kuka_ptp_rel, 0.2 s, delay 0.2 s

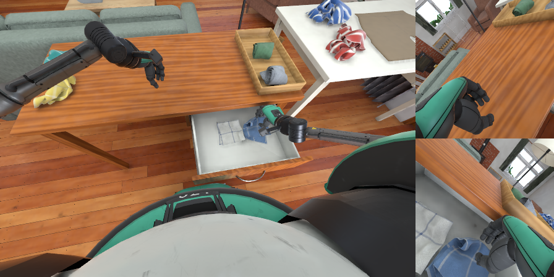R joints 15 79 -56 115 -18 -34 98, 426 -330 717, 25 0 -97, 97 1 25, 27, tips 15 26 124, 21 68 125, 4 68 125, -12 68 122, -28 70 109. L joints 71 43 -71 101 52 -62 35, 563 92 882, 0 0 -100, -91 41 0, 24, tips 15 -27 124, 21 -67 125, 4 -66 125, -13 -67 121, -28 -68 109. Torso joints 244. Base. Head -10 58. Camera 118 -12 1273, 41 -9 -91, -17 -98 2

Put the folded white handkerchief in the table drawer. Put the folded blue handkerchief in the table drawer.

R: PTP_REL {A1 1.30, A2 3.12, A3 -0.36, A4 1.71, A5 9.32, A6 0.54, A7 -6.16}
R: GRIP(26.7)
